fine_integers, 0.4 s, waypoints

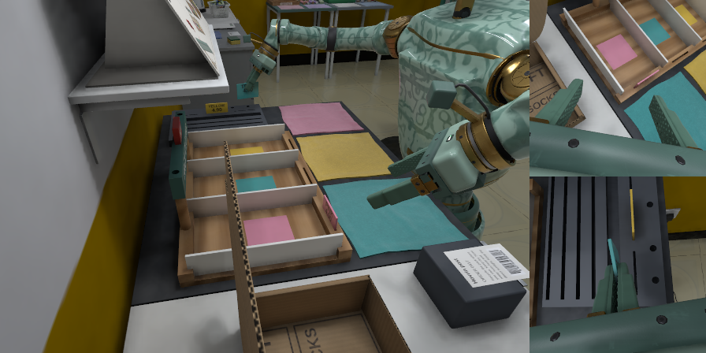R 602 -377 123, 57 6 -82, 11 -99 0, 3. L 533 404 234, 47 -52 -71, -74 -67 1, 83. Base. Camera 800 751 522, -18 -80 -57, -97 23 -1
60234,-37666,12290,-29580,-1590,-9351,307,53271,40427,23357,24235,-10686,9892,8317,0,0,0

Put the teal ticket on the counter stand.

57906,-28928,13531,-27277,-7903,-8655,7,53279,40449,23348,24237,-10684,9891,8317,-2,-17,-1
